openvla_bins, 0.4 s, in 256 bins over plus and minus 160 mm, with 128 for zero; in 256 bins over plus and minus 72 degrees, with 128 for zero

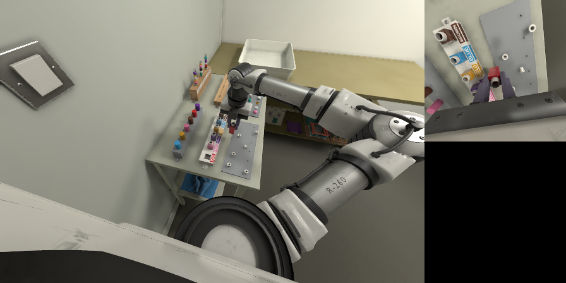R 91 -69 622, 1 60 80, 92 30 -24, 23. Camera 544, 0 -61 -79

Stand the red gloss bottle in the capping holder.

76 162 83 127 124 123 43
